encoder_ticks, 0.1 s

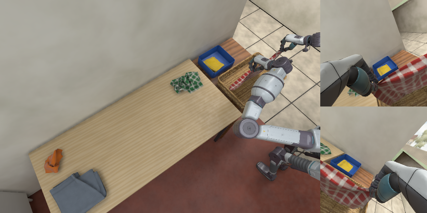R joints 134 55 -85 124 62 -83 71, 707 -162 317, 14 0 -99, 99 -1 14, 0, tips 20 48 153, 29 58 153, 5 62 154. L joints 124 50 -75 123 58 -88 70, 710 125 307, 15 0 -99, -99 1 -15, 0, tips 20 -46 154, 31 -63 155, 7 -62 154. Torso joints 376. Base. Camera 367 1133 1500, 37 -22 -90, -58 -82 -4
3574,2668,1077,3455,2752,1107,2852,0,20,48,153,29,58,153,5,62,154,3464,2613,1191,3448,2705,1044,2841,0,20,-46,154,31,-63,155,7,-62,154,376,0,0,2048

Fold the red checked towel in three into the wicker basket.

3565,2680,1079,3484,2759,1096,2866,0,26,83,136,28,37,143,7,50,148,3453,2622,1192,3476,2712,1033,2857,0,26,-84,136,28,-36,142,7,-51,148,376,0,0,2048
